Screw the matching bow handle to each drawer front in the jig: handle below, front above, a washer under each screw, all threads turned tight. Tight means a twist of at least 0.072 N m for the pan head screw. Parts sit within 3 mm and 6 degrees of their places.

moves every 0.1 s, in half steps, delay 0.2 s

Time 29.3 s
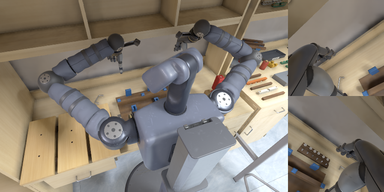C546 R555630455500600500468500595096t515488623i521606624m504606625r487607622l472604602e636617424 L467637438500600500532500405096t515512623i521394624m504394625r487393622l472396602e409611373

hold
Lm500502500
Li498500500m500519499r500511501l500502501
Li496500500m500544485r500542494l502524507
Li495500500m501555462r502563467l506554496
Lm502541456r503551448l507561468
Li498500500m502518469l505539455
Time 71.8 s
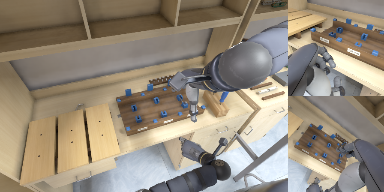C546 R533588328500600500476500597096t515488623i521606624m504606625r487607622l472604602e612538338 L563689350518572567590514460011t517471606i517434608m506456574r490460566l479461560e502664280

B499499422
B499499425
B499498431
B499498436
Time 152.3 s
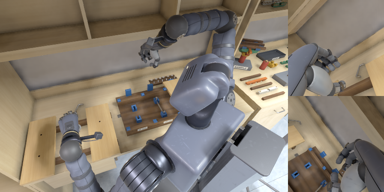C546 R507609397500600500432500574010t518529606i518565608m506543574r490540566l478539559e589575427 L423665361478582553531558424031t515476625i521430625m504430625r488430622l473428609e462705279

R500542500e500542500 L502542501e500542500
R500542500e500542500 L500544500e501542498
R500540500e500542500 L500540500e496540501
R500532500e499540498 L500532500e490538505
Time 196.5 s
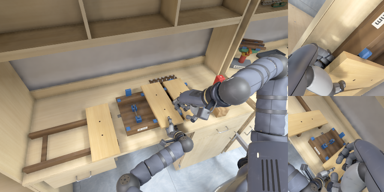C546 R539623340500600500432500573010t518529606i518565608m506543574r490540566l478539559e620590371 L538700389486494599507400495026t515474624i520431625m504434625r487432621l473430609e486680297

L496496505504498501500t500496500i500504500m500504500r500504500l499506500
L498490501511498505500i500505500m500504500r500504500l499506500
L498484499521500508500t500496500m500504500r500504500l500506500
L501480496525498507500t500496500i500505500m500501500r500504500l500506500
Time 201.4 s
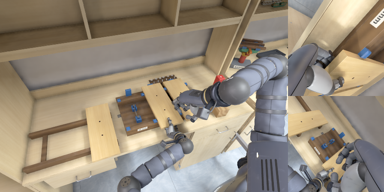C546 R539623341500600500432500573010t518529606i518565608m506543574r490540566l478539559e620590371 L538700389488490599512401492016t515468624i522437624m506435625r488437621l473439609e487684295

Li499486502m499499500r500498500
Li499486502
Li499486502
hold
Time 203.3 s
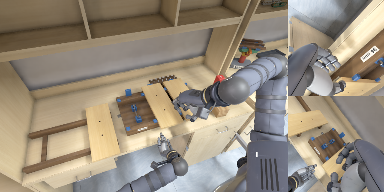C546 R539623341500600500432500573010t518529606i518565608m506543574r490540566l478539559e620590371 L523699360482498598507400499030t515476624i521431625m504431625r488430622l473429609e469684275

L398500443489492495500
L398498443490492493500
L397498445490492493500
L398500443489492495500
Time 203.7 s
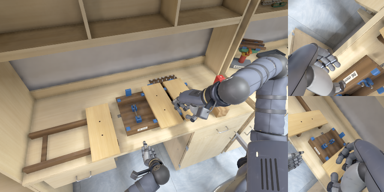C546 R539623341500600500432500573010t518529606i518565608m506543574r490540566l478539559e620590371 L498700346477509597502400510030t515476624i521431625m504431625r488430622l473429609e455675247

L396500443487492494500
L395498445487492494500
L399498446489494495500
L406502452489494495500
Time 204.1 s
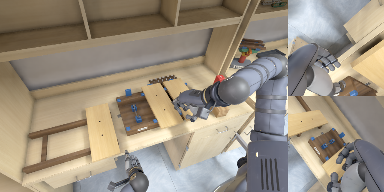C546 R539623341500600500432500573010t518529606i518565608m506543574r490540566l478539559e620590371 L478700335472517595497402517030t515476624i521431625m504431625r488430622l473429609e452668230

L428512477493494496500
L453520503497496497500
L478518510
hold
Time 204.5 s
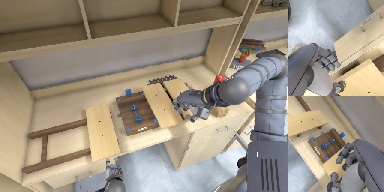C546 R539623341500600500432500573010t518529606i518565608m506543574r490540566l478539559e620590371 L459701326469525592492403524030t515476625i521431625m504431625r488430622l473429609e453661214

L500500500
hold
hold
hold
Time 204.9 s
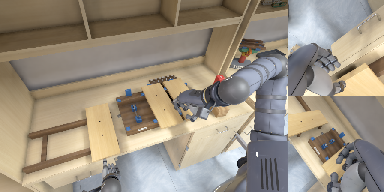C546 R539623341500600500432500573010t518529606i518565608m506543574r490540566l478539559e620590371 L456703327469526591491403524030t515476625i521431625m504431625r488430622l473429609e453662215

hold
L499502502
hold
hold
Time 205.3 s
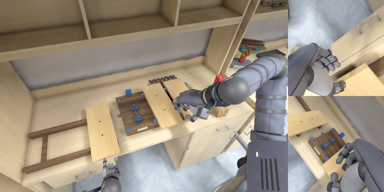C546 R539623341500600500432500573010t518529606i518565608m506543574r490540566l478539559e620590371 L456703327469526591492403524030t515476625i521431625m504431625r488430622l473429609e453662215

hold
L493500517
L487500532
L484498539
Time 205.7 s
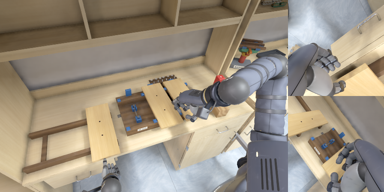C546 R539623341500600500432500573010t518529606i518565608m506543574r490540566l478539559e620590371 L455704328469526591492403524030t515476625i521431625m504431625r488430622l473429609e453662216

L487498538
L487500536
L487500536
L487500536
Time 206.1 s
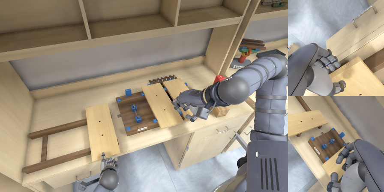C546 R539623341500600500432500573010t518529606i518565608m506543574r490540566l478539559e620590371 L453704336469526591492403524030t515476625i521431625m504431625r488430622l473429609e452663222

L488500534
L494500521
hold
hold
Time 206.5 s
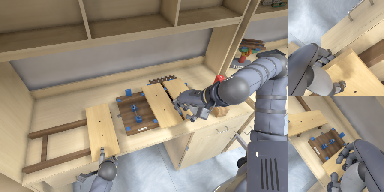C546 R539623341500600500432500573010t518529606i518565608m506543574r490540566l478539559e620590371 L450704343469526591492403524030t515476625i521431625m504431625r488430622l473429609e451664229

Lt500496500i500503500m500504500r500504500l500504500
Lt500495500i500504500m500505500r500505500l500505500
Lt500495500m500505500r500505500
Lt500495500i500504500m500505500r500505500l500505500
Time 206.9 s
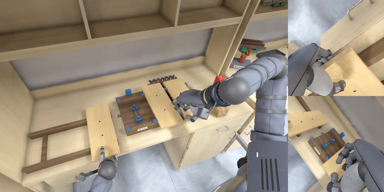C546 R539623341500600500432500573010t518529606i518565608m506543574r490540566l478539559e620590371 L450704343469526591492403524027t515474625i521432625m504432625r488432622l473431609e451664230

L500498500t500496500i500504500m500505500r500505500l500499500
Lt500495500m500506500r499500500
Lt500495500i500504501m500500499r500499500l500498500
Lt499500500i500504500
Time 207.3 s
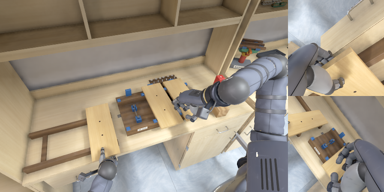C546 R539623341500600500432500573010t518529606i518565608m506543574r490540566l478539559e620590371 L450704343469526591492403524015t515468625i521437625m504438626r487437622l473432609e451664230

Lt501486495i499507497m500507497r501503499
Lt503472488i499515494m501513496r501506498l500501500
Lt505462479i499521490m501515494r500506498l500502500
hold
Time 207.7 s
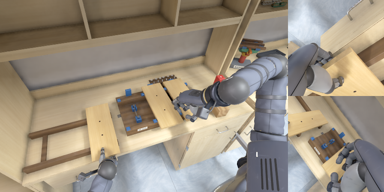C546 R539623341500600500432500573010t518529606i518565608m506543574r490540566l478539559e620590371 L450704343469526591492403524011t515464624i521438625m504438626r488437622l473432609e451664230

L500500500498500499500i498521491m500515494l500502500
Lt505464481r501506498l500502500
hold
L501498498502500501500
L503494497510500503500
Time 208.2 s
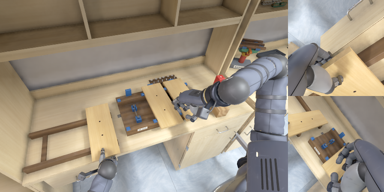C546 R539623341500600500432500573010t518529606i518565608m506543574r490540566l478539559e620590371 L450704343469526591492404525010t515463623i520438625m503438626r487437622l472433609e451664231

L501490496519500506500
L502486494523500507500
L502484494525500507500l500502500
L502482494527500506500
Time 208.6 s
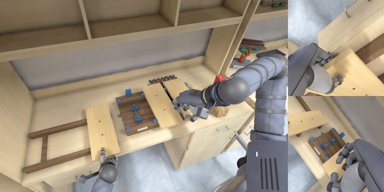C546 R539623341500600500432500573010t518529606i518565608m506543574r490540566l478539559e620590371 L450702343468517593495401516010t515464624i519439625m503439626r488438621l473435609e451665228

L504482495529500508500
L502478494529500508500t506463480r500503499l500502500
L503474497531500509500
L501470496533500509500
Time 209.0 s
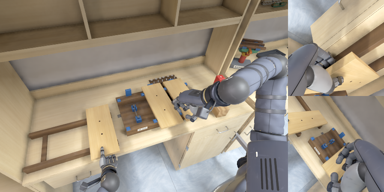C546 R539623341500600500432500573010t518529606i518565608m506543574r490540566l478539559e620590371 L450698342468497595501400498010t515465624i519440624m503440625r488440621l473436609e453668222

L503468497530500511500t505462479i501518493m501513495r500501500l500502500
L501458498528500510500r500502500
L504448499525500507500
L513436506517502505500t503462479r500503499l500502500
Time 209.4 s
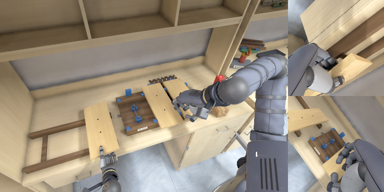C546 R538623341500600500432500573010t518529606i518565608m506543574r490540566l478539559e620590371 L450692341469477592508403478011t517465624i521439624m503440625r488441620l472439609e455672217

L527428516
L551446532508500502500
L573474544r500503499l500502499
L584494549504500501500
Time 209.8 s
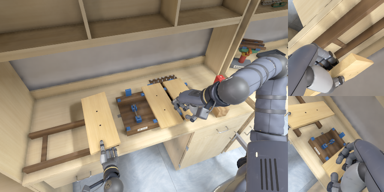C546 R538623341500600500432500573010t518529606i518565608m506543574r490540566l478539559e620590371 L454679343470469590510405471011t517465624i522439624m503440625r488441620l472441609e455671217

L584496549
L585498550
L585498550
L586498548t501462479
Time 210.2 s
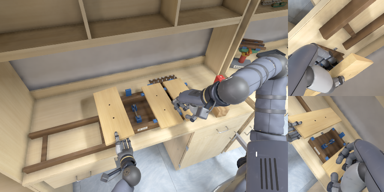C546 R539623341500600500432500573010t518529606i518565608m506543574r490540566l478539559e620590371 L474678355470470590510405471011t517465624i522439624m503440625r487442620l472443608e455679239

L586498548
L584502547
L578506546504500501500
L561524534502500501500
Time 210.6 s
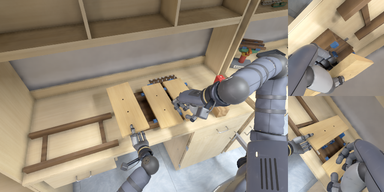C546 R539623341500600500432500573010t518529606i518565608m506543574r490540566l478539559e620590371 L490678364470470590510405471011t517465624i522439624m503439625r487441620l472443608e460684254

L537542523500500500500
L516554511
L503550503502500501500
L500530500
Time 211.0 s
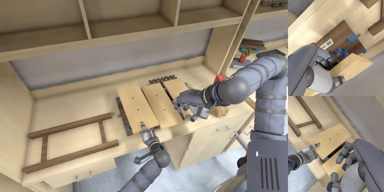C546 R539623341500600500432500573010t518529606i518565608m506543574r490540566l478539559e620590371 L501685371469472591509404474011t517465624i522439624m503439625r487441620l472443608e468690267

Lt500462479r501504499
hold
L502496499
L500498500504502501500
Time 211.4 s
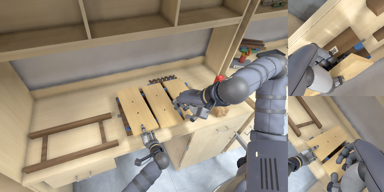C546 R539623341500600500432500573010t518529606i518565608m506543574r490540566l478539559e620590371 L501691371469473591509404475011t516465624i522439624m503439626r488441621l472443608e469693266

L499502504498506506500
L495506509494508513500
L498512508495506511500
L499516504496504505500
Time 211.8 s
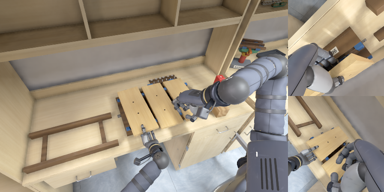C546 R539623341500600500432500573010t518529606i518565608m506543574r490540566l478539559e620590371 L501692372472475593510403477011t516465624i522439624m503439626r488441621l472443608e468692266

L499516502494502498500
L499516502488500497500
L500516500485500496500t500463480r500505498
L499516502483500493500
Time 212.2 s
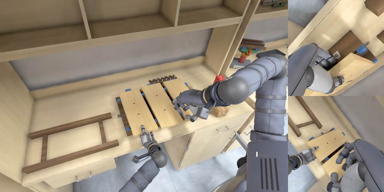C546 R539623341500600500432500573010t518529606i518565608m506543574r490540566l478539559e620590371 L500696373475482595511402484010t516465624i522439624m503440626r488441621l472443608e467690266

L498514506487500494500
L497508510492500498500
L496504513t500465481i498520492m502514493r501507497
L496502515494500498500t499473487i499516494m502511495r501506498
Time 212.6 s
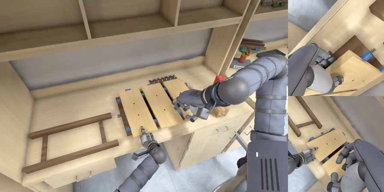C546 R539623341500600500432500573010t518529606i518565608m506543574r490540566l478539559e620590371 L500700374474493596508400495010t516464624i522438625m503439626r487440621l472442608e467688269

Lt499490497i500506499m500504499r500502499
Lt500501500i501499500m499499500r500499500l500499500
L497500512t500502500i500498500m499498500r500497500l500498500
Lt500502500i500496500m499496500r500496500l500497500
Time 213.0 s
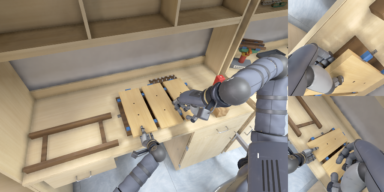C546 R539623340500600500432500573010t518529606i518565608m506543574r490540566l478539559e620590371 L500700375474496597508400498011t515465624i522438625m504439626r488440621l472442608e468687270

Lt500503500i500495500m500495500r500495500l500495500
Lt500509500i500489500m500491499r500493500l500490501
Li499488500m501491499l500490501
Li499488501
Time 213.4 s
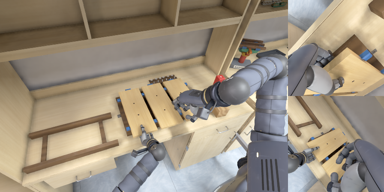C546 R539623341500600500432500573010t518529606i518565608m506543574r490540566l478539559e620590371 L500700376474496597507400498021t515470624i522434624m503434626r488434621l472435609e468687271

Li499490501m501499500
Li500491501m500502500
Li500492501m500503500
hold
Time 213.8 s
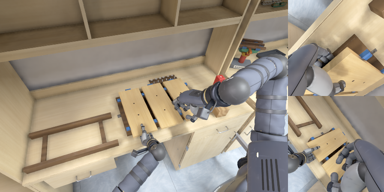C546 R539623341500600500432500573010t518529606i518565608m506543574r490540566l478539559e620590371 L500700376474496597507400498033t515475624i521427624m504428625r488431621l472429609e468687271

Li500494502
Li500495502
L498504499
L503502484
L511500462i501497500
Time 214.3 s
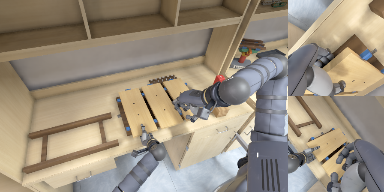C546 R539623341500600500432500573010t518529606i518565608m506543574r490540566l478539559e620590371 L500700376474496597507400498033t515476624i521425625m504430625r488431621l472429609e468687271

L522498438i501505499
L523494428i500509499
L517468436i500508499
L506442450i500505500
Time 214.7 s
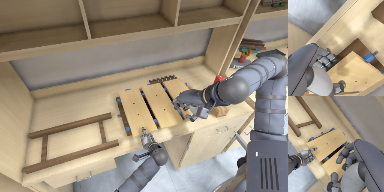C546 R539623341500600500432500573010t518529606i518565608m506543574r490540566l478539559e620590371 L502700368474497597507400498034t515476624i521422626m504430625r488431621l472429609e466688267

L484424456
L463418456
L451416454
L449420454
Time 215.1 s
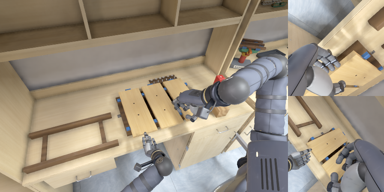C546 R539623341500600500432500573010t518529606i518565608m506543574r490540566l478539559e620590371 L503689356474497597507400498030t515476624i521430626m504430625r488431621l472429609e462684263

L455432462
L467448472
L482470484
hold
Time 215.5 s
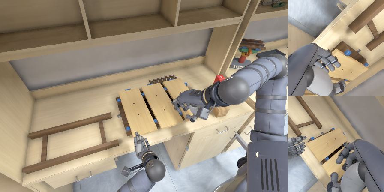C546 R539623341500600500432500573010t518529606i518565608m506543574r490540566l478539559e620590371 L493673347474497597507400498030t515476624i521431626m504430625r488431621l472429609e455673253

hold
hold
B501500498
B505500490
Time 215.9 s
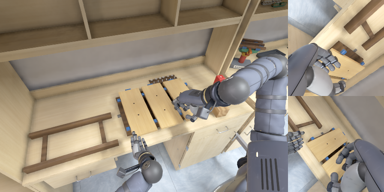C546 R539623341500600500432500573010t518529606i518565608m506543574r490540566l478539559e620590371 L491669345474496597507400498030t515476624i521431626m504430625r488431621l472429609e453670250

B510500478
B515500466
L501502504 B520499456
R501500502 B525499447
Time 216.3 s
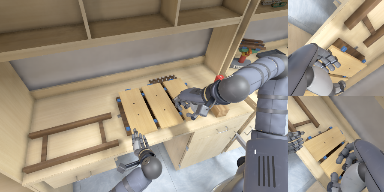C546 R541623346500600500436500577010t518529606i518565608m506543574r490540566l478539559e623590371 L493669353480496598507400498030t515476624i521431626m504430625r488431621l472429609e451670260

L501500502 B528498439
R501500502 B531498432
B534498426
B536497423
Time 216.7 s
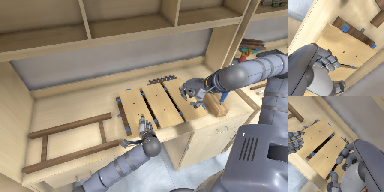C546 R549623362500600500451500587010t518529606i518565608m506543574r490540566l478539559e635590372 L504669377497496600507400496030t515476624i521431626m504430625r488431621l472429609e446670293

B537497420
R502500501 L502500501 B537497420
B537497422
B535497424
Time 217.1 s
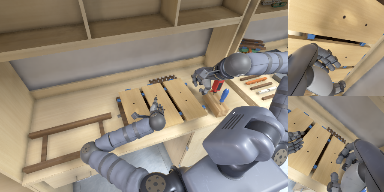C546 R563623378500600500470500595010t518529606i518565608m506543574r490540566l478539559e647590371 L521669402518496598506400495030t515476624i521431626m504430625r488431621l472429609e446670326

B533498429
B531498435
B528498441
B523498449
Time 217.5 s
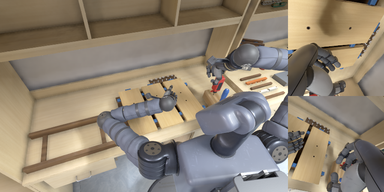C546 R582623393500600500494500600010t518529606i518565608m506543574r490540566l478539559e664590365 L548669427541496591504400494030t515476624i521431626m504430625r488431621l472429609e459670377

B518499460
B514499471
L497498497 B509499481
R496500499 B503499490
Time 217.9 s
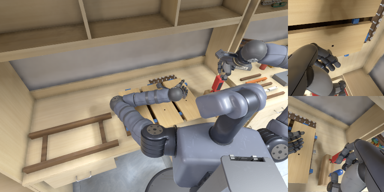C546 R593623399499600500505500600010t518529606i518565608m506543574r490540566l478539559e670590361 L563669436551497586504400494030t515476624i521431626m504430625r488431621l472429609e467670395

L496498499 B500499487
L497498497 B500499471
L502500499 B500499453
R508500502 B500499443
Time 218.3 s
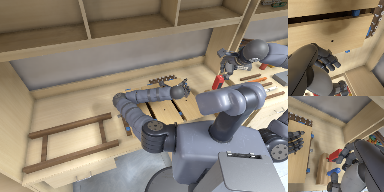C546 R596623399500600500510500600010t518529606i518565608m506543574r490540566l478539559e672590359 L567669437555496583503400493030t515476624i521431626m504430625r488431621l472429609e471670401

L504500499500500500500 B500499442
B500499451
R496500499 B499499469
hold
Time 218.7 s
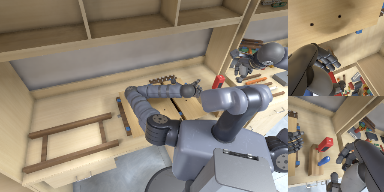C546 R611623393500600500525500597010t518529606i518565608m506543574r490540566l478539559e678590343 L588669436568496573502400493030t515476624i521431626m504430625r488431621l472429609e486670415

R496500501 L495500503
hold
hold
hold
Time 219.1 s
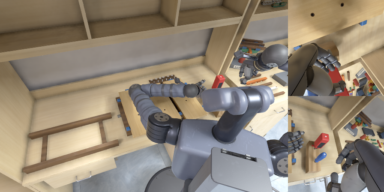C546 R613623391500600500529500596010t518529606i518565608m506543574r490540566l478539559e680590337 L592669435570496571502400493030t515476624i521431626m504430625r488431621l472429609e491670419

B500500500
Lt500502501i500497501m500502499
Lt499511502i498487502m501513491r500507497l501502499
Lt500524502i496474501m501524474r501522483l504517493
Lt500530499i495471498m502522460r502530461l507532475
